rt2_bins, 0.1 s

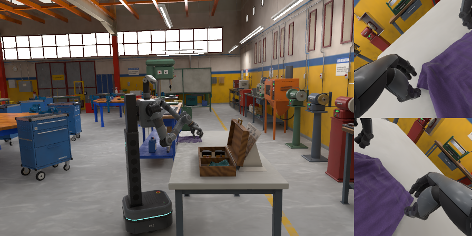R 519 -88 857, 3 0 -100, 100 -8 3, 37, tips 17 20 124, 26 73 125, 6 73 125, -13 40 67. L 574 128 854, 2 0 -100, -95 32 -2, 34, tips 16 -22 123, 26 -72 125, 6 -72 124, -13 -40 66. Base. Camera -395 -2453 1429, 28 95 -15, 96 -29 -3

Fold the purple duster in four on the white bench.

0 129 128 127 128 128 124 158 128 128 128 128 128 128 128 128 128 128 128 128 129 127 127 128 128 128 163 128 128 128 128 128 128 128 128 128 128 128 128 128 128 128
